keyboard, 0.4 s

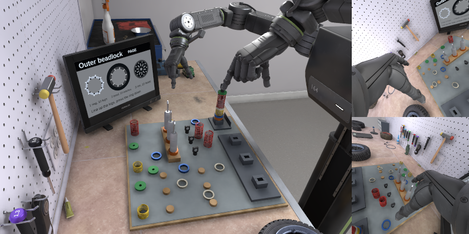R 34 394 793, 33 91 -27, -64 0 -77, 61, tips 13 -11 103, 13 89 104, 5 37 63, -8 34 56, -18 33 50. L 161 253 500, 0 100 0, 98 0 18, 61, tips 13 11 103, 13 -89 104, 5 -37 63, -9 -33 56, -18 -33 50. Base. Camera 601, 2 57 82, 100 -3 0

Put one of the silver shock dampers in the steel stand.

R> a44 f25 s21 x19 thumb 0 15 1 index 0 -14 1 L> a48 f42 w26 i5 e10 x17 thumb 0 -13 1 index 0 13 1
